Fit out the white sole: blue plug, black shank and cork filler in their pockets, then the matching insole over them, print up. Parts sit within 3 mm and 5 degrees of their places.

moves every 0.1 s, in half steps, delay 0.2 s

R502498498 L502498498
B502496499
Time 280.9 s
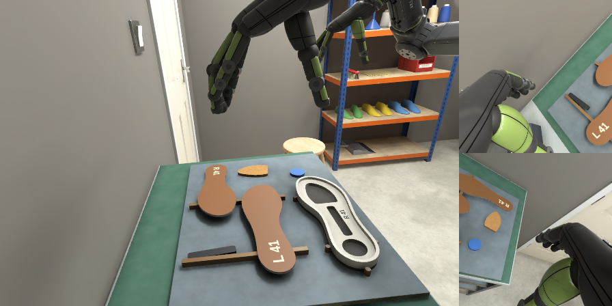C525 R572525432499600500402499521096t515488623i521606624m504606625r487607622l472604602e644520468 L512520330500600500598500480096t515512623i521394624m504394625r487393622l472396602e563505261

B508486496
B515474492
B521462488
L499500516 B526454485
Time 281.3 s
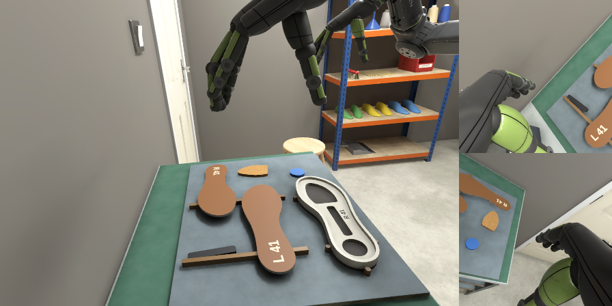C525 R572524435499600501402499522096t515488623i521606624m504606625r487607622l472604602e644520471 L511520333500600500598500479096t515512623i521394624m504394625r487393622l472396602e561505264

R500502510 B528450484
B528451485
B525456487
B520464489
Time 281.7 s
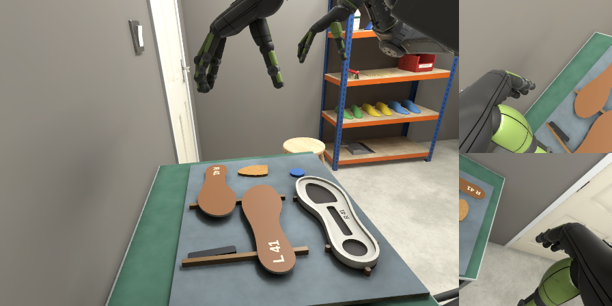C525 R569525464500600500404500527096t515488623i521606624m504606625r487607622l472604602e643520492 L503521365500600499597500475096t515512623i521394624m504394625r487393622l472396602e552505289

B514475492
B507488496
hold
hold
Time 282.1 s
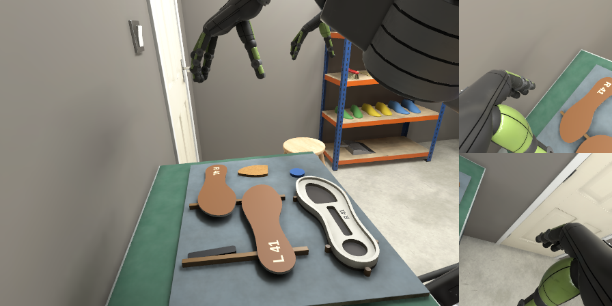C525 R568525482499600499404499529096t515488623i521606624m504606625r487607622l472604602e643520510 L500520385500600499596500472096t515512623i521394624m504394625r487393622l472396602e545505310

hold
hold
hold
hold
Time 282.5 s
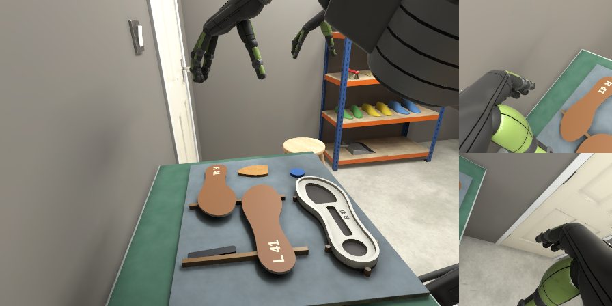C525 R569524479499600500404499529096t515488623i521606624m504606625r487607622l472604602e642520511 L500520382500600500596500472096t515512623i521394624m504394625r487393622l472396602e545505310

hold
hold
hold
hold
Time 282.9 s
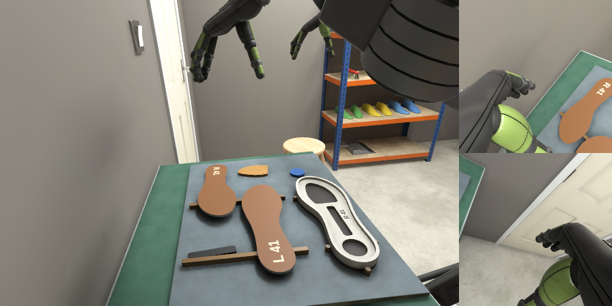C525 R568525481499600500404500529096t515488623i521606624m504606625r487607622l472604602e643520511 L500520385500600499596500472096t515512623i521394624m504394625r487393622l472396602e545505311

Lm500503500
Li498500500m500520498r500513502l500503502
Li496500500m500547483r501546492l502524507
Li495500500m502556459r502562468l506556494
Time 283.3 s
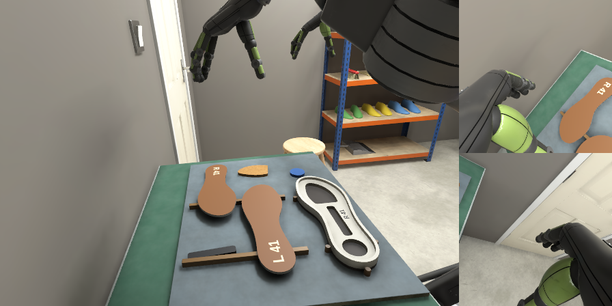C525 R568525481499600500404499529096t515488623i521606624m504606625r487607622l472604602e643520511 L500520384500600500596500472096t515512623i521394624m504396625r487393622l472396602e545505311

Lm502541454r502551450l507562465
Li498500500m502517466r501522456l505540454
Lr501505476l502511463
Lm500501495r501501493l500500487
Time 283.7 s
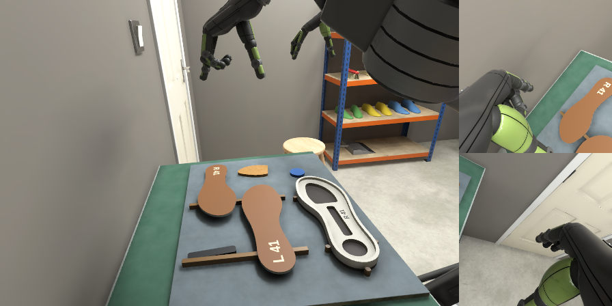C525 R568525481499600500404499529096t515488623i521606624m504606625r487607622l472604602e643520511 L500520384500600500596500472072t515512623i516396624m506455583r489459584l478459586e545505311

L502500498t500498501i499502501r501500495l500499494
L513516505500504500500t500488501i499511501
L528538512500508500500i500511501
L541560518500512500500t500487501i500514497
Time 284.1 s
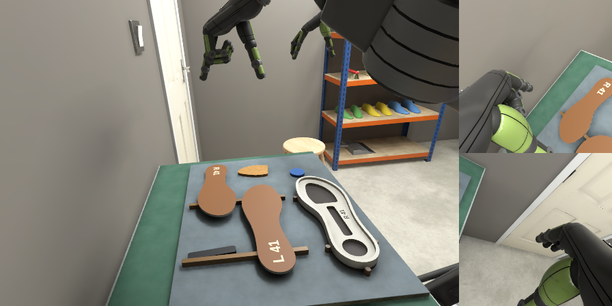C525 R568525481499600500404499529096t515488623i521606624m504606625r487607622l472604602e643520511 L500521384500600500596500471070t515511623i515396624m506457574r490460568l479462561e545505311

L552578525500516500500i500513489
L558586528500518500500t500497498i501514483
L560588528500518500500t500494493i500506489
L559588530500518500500t500490486i500503492e503542496
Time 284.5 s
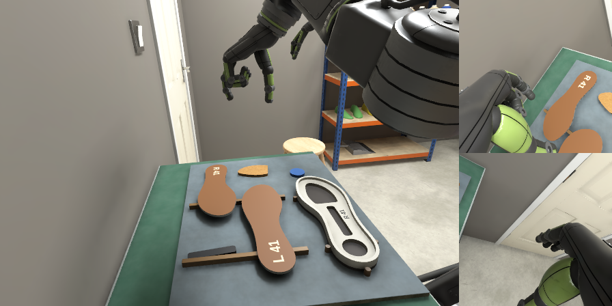C525 R568525481499600500404499529096t515488623i521606624m504606625r487607622l472604602e643520511 L510536390500600499592500462046t515497625i515416619m506457574r490460566l478461559e545513310

L559588530502518498500t501488488i499500500
L560586528502518498500t501485498i502511495m500500498r500500498l500500499
L560586528500518500500t499502501i500500499m500499500r500500499l501500500
L558586528500518500500t500501494
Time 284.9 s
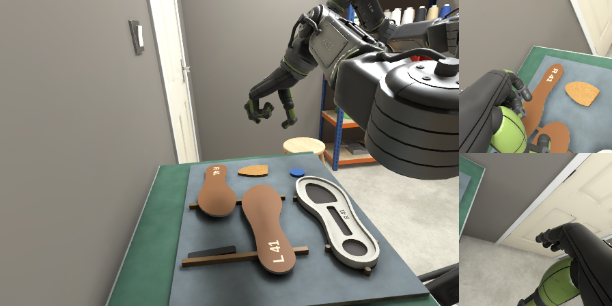C525 R568525481499600500404499529096t515488623i521606624m504606625r487607622l472604602e643520511 L522555397500600500586500449032t516486613i516421609m506457574r490460566l478461559e545523309

L554586527500516500500m500500501r500500501l500500501
L545582521500514500500
L535580517502512500500t500500498e511540506
L524570511502510500500
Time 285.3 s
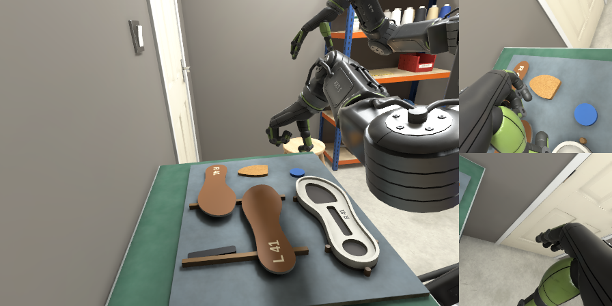C525 R568525481499600500404499529096t515488623i521606624m504606625r487607622l472604602e643520511 L534575403499600499579500439031t516484608i516422608m506456574r490460566l479461560e547534312

L514558503500506500500
L504536499
hold
hold
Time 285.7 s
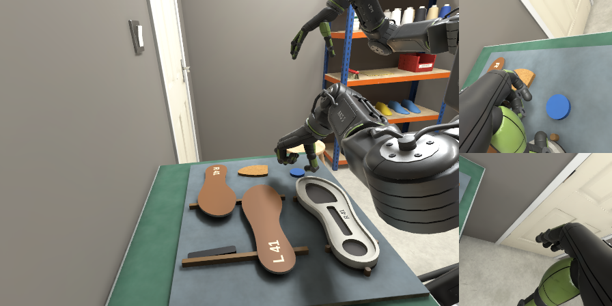C525 R568525481499600500404499529096t515488623i521606624m504606625r487607622l472604602e643520511 L539590406500600499575500434031t516484607i516421608m506457574r490460566l478461560e549542313

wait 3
L501496496
hold
hold
L509502514502502500500
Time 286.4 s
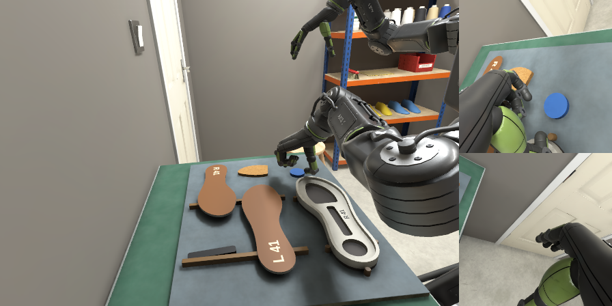C525 R568525481499600500404499529096t515488623i521606624m504606625r487607622l472604602e643520511 L538590406499600499575500434031t516484607i516421608m506457574r490460566l478461560e550543313

L514506529
L514518529
L510526520500500500500
L506524509
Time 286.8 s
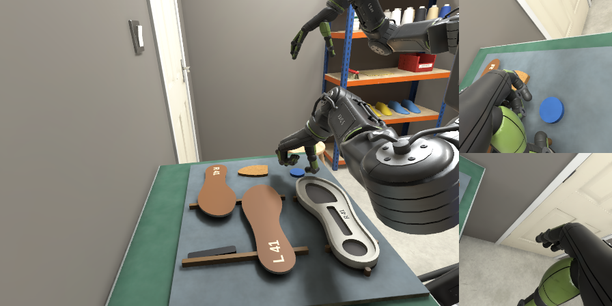C525 R568525481499600500404499529096t515488623i521606624m504606625r487607622l472604602e643520511 L540591409499600500574500433031t516484607i516421608m506457574r490460566l478461560e550544316

L502518498
L501510496
hold
hold
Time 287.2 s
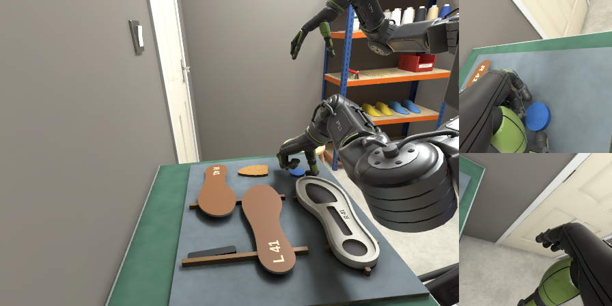C525 R568525481499600500404499529096t515488623i521606624m504606625r487607622l472604602e643520511 L541596412500600500574500433031t516484607i516421608m506457574r490460566l478461560e551547319

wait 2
Lt500497499i501505500
Lt500496499
Li500505500
Lt501495500i501505500
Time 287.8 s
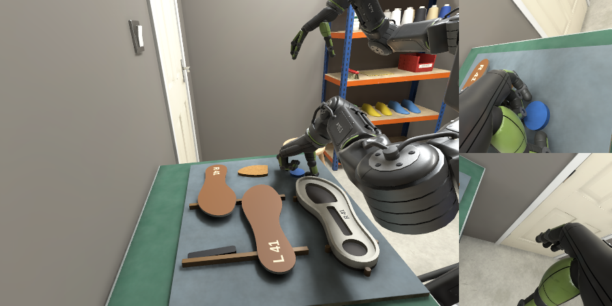C525 R568525481499600500404499529096t515488623i521606624m504606625r487607622l472604602e643520511 L541597412500600500574500433030t516484607i516422608m506457574r490460566l478461560e551548319

Li501505500
Li501505500
Lt500501499i500501499
Lt499498499i500503498m500500498r500500498l501499498
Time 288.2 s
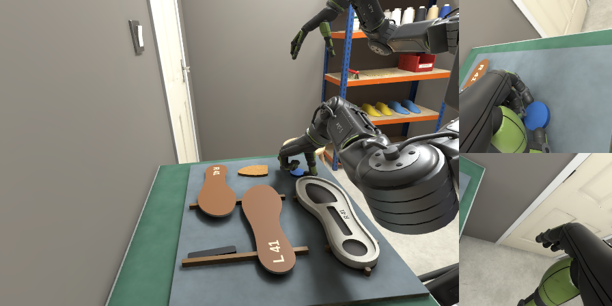C525 R568525481499600500404499529096t515488623i521606624m504606625r487607622l472604602e643520511 L541597412500600500574500433022t517479607i517428608m506457574r490460566l478461560e551548319

Lt500495498i501505497m500500497r500500497
Ll501499497
Lt501494499i501507499m501500497r500500497l501500497
Lm501500497r500500497
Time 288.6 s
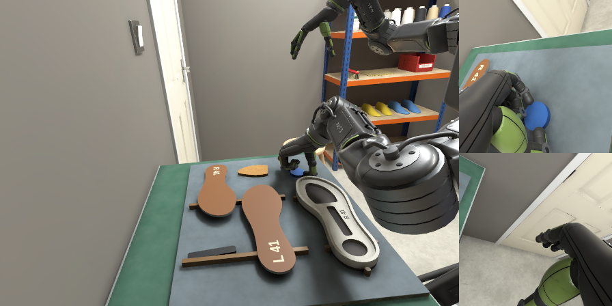C525 R568525481499600500404499529096t515488623i521606624m504606625r487607622l472604602e643520511 L541597412500600500574500433022t516479606i517429607m506457572r490460564l479460558e551548319

Lm500500497l500500498
Lt500494498m500500497r500500497l500500498
hold
L502498498m500500497r499500497l500500498
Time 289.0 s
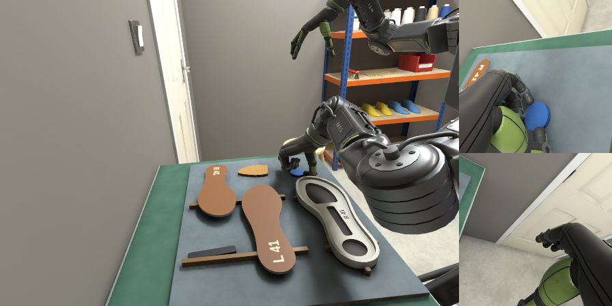C525 R568525481499600500404499529096t515488623i521606624m504606625r487607622l472604602e643520511 L541597412500600500574500433021t517479607i517429608m506456568r491460561l479460555e551547319

L502484498
L503466495500502500500m500500497r500499498l500499498
L504450482498506502500e486466487
L505442464497510505500
L508456432494516507500m500499499r499499499l500499499
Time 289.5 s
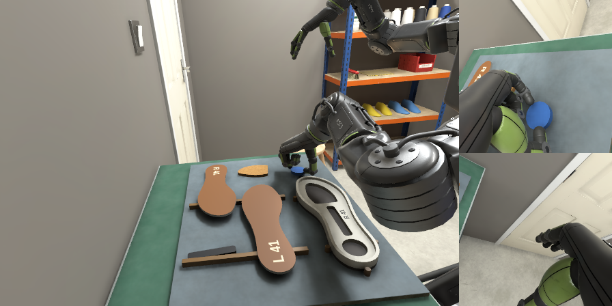C525 R568525481499600500404499529096t515488623i521606624m504606625r487607622l472604602e643520511 L541593412500600500574500433021t517478606i517429608m506456565r490460558l479460553e550546318

L511478406494518507500
L513492396494520507500t500494498i501507497m500499499r499499499
L513496395494520507500t501496500i501504499r500499499
L513498396494518507500t501499502i500502502m500501511r500501509l501503508e544466395
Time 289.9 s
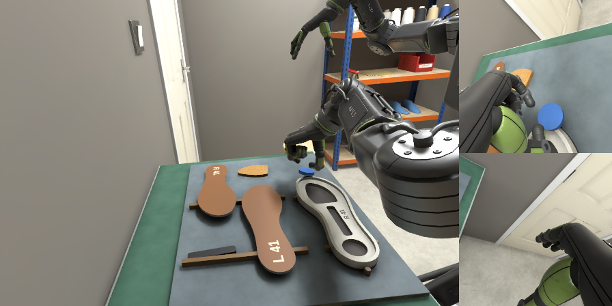C525 R568525481499600500404499529096t515488623i521606624m504606625r487607622l472604602e643520511 L542585398495600496567501425014t517474605i518435606m506456563r490459557l478459551e550539305

L513498405494518507500t501499502i500502503
L508498442t500498501i500503502
L504500480t500496500i500505500r500500503
L500500500500500500500t500495500i501505500
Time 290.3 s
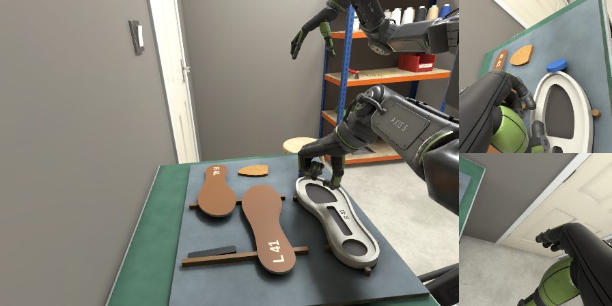C525 R568525481499600500404499529096t515488623i521606624m504606625r487607622l472604602e643520511 L545584376488599494555501416009t518471606i518438608m506457571r490460563l479461557e560532282

Lt500495500i501505500
Li501505500
Lt500497500i500505500
Lt500497500
